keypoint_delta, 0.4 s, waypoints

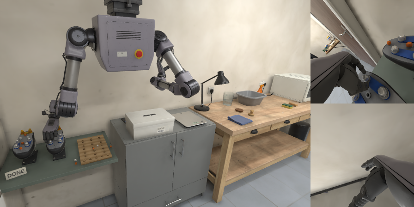R 103 149 1405, 64 -68 35, -73 -41 55, 96, tips 15 -12 123, 26 105 124, 5 106 125, -16 106 122, -40 102 103. L -641 624 974, 0 100 0, -4 0 100, 11, tips 15 -28 124, 22 -65 125, 5 -43 74, -11 -40 66, -27 -38 59. Base. Camera 813, 1 34 94, 100 -3 0

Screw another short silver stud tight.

R500500500 L500500500500500494500500505t500496500i500503500m500500499r500500500l500500500 B500500500
